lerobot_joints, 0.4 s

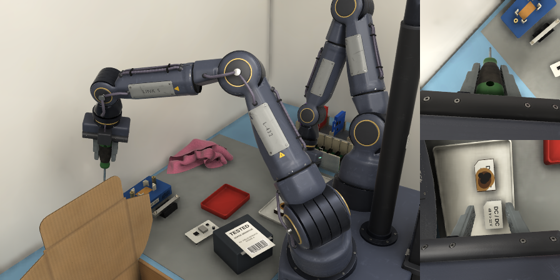R joints 9 24 2 146 -7 7 96, 262 -150 60, 4 33 -94, 99 -12 1, 50. L joints -35 51 -70 66 38 68 100, 628 244 275, 29 -3 -96, -78 -58 -22, 32. Torso joints 579. Base. Camera -202 952 939, 49 -70 -52, -83 -55 -5
{"right_j1.pos": 8.6, "right_j2.pos": 24.0, "right_j3.pos": 1.7, "right_j4.pos": 145.9, "right_j5.pos": -7.3, "right_j6.pos": 7.5, "right_j7.pos": 96.2, "right_grip.pos": 45, "left_j1.pos": -35.0, "left_j2.pos": 51.3, "left_j3.pos": -70.1, "left_j4.pos": 65.5, "left_j5.pos": 37.7, "left_j6.pos": 68.3, "left_j7.pos": 100.3, "left_grip.pos": 29, "t1.pos": 578.6, "forward.pos": 0.0, "left.pos": 0.0, "turn_left.pos": 0.0}

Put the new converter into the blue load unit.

{"right_j1.pos": 17.4, "right_j2.pos": 26.0, "right_j3.pos": 2.4, "right_j4.pos": 144.9, "right_j5.pos": -9.4, "right_j6.pos": 6.6, "right_j7.pos": 90.1, "right_grip.pos": 45, "left_j1.pos": -35.0, "left_j2.pos": 51.3, "left_j3.pos": -70.1, "left_j4.pos": 65.6, "left_j5.pos": 37.7, "left_j6.pos": 68.3, "left_j7.pos": 100.3, "left_grip.pos": 0, "t1.pos": 578.7, "forward.pos": -0.2, "left.pos": -0.2, "turn_left.pos": 0.0}
